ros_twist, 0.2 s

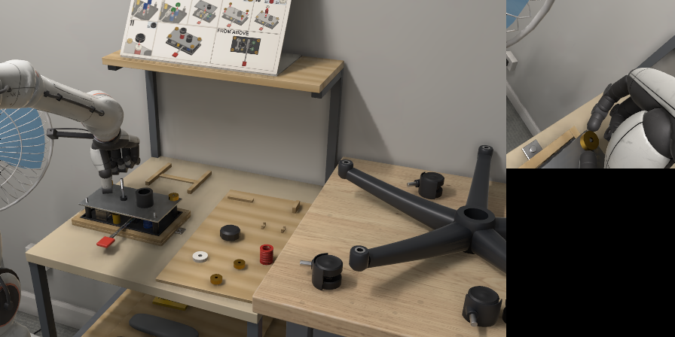R 604 144 56, 3 2 -100, 87 48 3, 16, tips 21 39 155, 28 90 157, 9 63 106, -14 58 95, -30 56 85. Base. Camera -494 -785 785, 81 39 -44, 43 -90 1

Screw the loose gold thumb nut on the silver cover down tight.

twist: {linear: {x: 0.000, y: 0.000, z: 0.000}, angular: {x: 0.00, y: 0.00, z: 0.00}}
gripper: {position: 0.009}
thumb: {thumb_x: -0.047, thumb_y: 0.024, thumb_z: 0.000}
index: {index_x: 0.041, index_y: -0.021, index_z: 0.001}
middle: {middle_x: 0.000, middle_y: 0.000, middle_z: 0.000}
ring: {ring_x: 0.000, ring_y: 0.000, ring_z: 0.000}
little: {little_x: 0.000, little_y: 0.000, little_z: 0.000}
cmd_vel: {linear: {x: 0.000, y: 0.000}, angular: {z: 0.00}}
